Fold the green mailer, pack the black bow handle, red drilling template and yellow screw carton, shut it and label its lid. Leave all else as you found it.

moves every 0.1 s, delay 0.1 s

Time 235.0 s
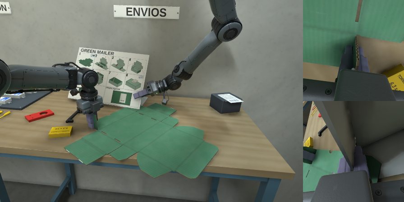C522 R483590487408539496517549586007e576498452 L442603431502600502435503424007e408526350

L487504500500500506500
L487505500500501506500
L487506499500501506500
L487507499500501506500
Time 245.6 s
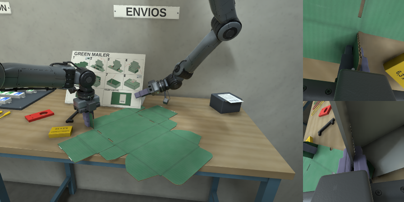C522 R484589489408538495516549586008e576498453 L437603435498600506430503429007e403525353

L492505495
hold
L492505495
hold
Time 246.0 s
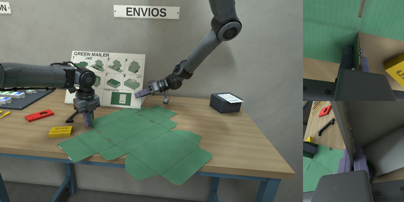C522 R484589489408538495516549586008e576498453 L437603435497600506430503429007e402525353

hold
L492505496
L492505496497498502500
hold
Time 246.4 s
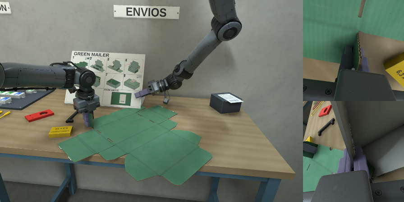C522 R484589489408538495516548586008e576498453 L436603435497600506430502429007e402525353

L492505495498498502500
L492505495
hold
L492505496
